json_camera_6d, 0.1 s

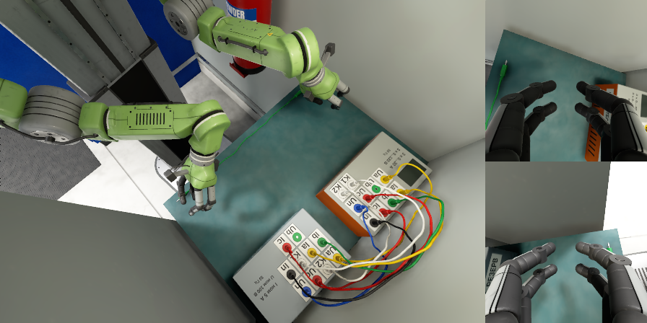R -135 115 636, -24 81 54, -63 -55 54, 28, tips 19 -22 147, 18 22 147, -18 22 147, -18 -22 147. L 249 -184 665, 57 12 81, 72 41 -56, 28, tips 18 22 146, 18 -22 147, -18 -22 147, -18 22 147. Base. Camera 746, -6 -30 -95
{"right": {"position": [-0.135, 0.115, 0.636], "rotation": [-0.738, 0.208, -0.642, -0.630, -0.554, 0.545], "gripper": 0.028, "thumb": [0.019, -0.022, 0.147], "index": [0.018, 0.022, 0.147], "middle": [-0.018, 0.022, 0.147], "ring": [-0.018, -0.022, 0.147]}, "left": {"position": [0.249, -0.184, 0.665], "rotation": [0.406, -0.902, -0.145, 0.717, 0.413, -0.561], "gripper": 0.028, "thumb": [0.018, 0.022, 0.146], "index": [0.018, -0.022, 0.147], "middle": [-0.018, -0.022, 0.147], "ring": [-0.018, 0.022, 0.147]}, "base": [0.000, 0.000, 0.000]}

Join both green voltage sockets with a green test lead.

{"right": {"position": [-0.157, 0.103, 0.664], "rotation": [-0.633, 0.172, -0.755, -0.700, -0.544, 0.462], "gripper": 0.028, "thumb": [0.019, -0.021, 0.147], "index": [0.018, 0.022, 0.147], "middle": [-0.018, 0.022, 0.147], "ring": [-0.018, -0.022, 0.147]}, "left": {"position": [0.241, -0.200, 0.693], "rotation": [0.419, -0.876, -0.238, 0.678, 0.477, -0.559], "gripper": 0.028, "thumb": [0.018, 0.021, 0.146], "index": [0.018, -0.022, 0.147], "middle": [-0.018, -0.022, 0.147], "ring": [-0.018, 0.022, 0.147]}, "base": [0.000, 0.000, 0.000]}
